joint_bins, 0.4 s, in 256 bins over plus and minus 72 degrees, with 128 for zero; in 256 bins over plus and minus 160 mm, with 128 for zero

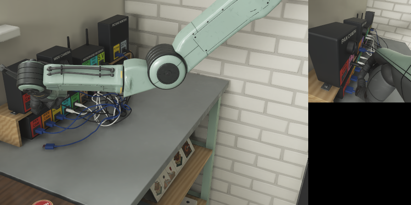R joints -33 41 52 -47 -95 129, 736 211 125, 46 -5 -89, -2 -100 5, 0, tips 20 51 126, 25 63 129, 8 54 75, -14 52 67. Torso joints 723. Base. Camera -47 1004 707, 39 -80 -46, -90 -45 2

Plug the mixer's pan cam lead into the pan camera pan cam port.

126 104 162 130 137 111 48 127 107 134 126 147 134 128 128 135 128 126 135 128 128 128 128
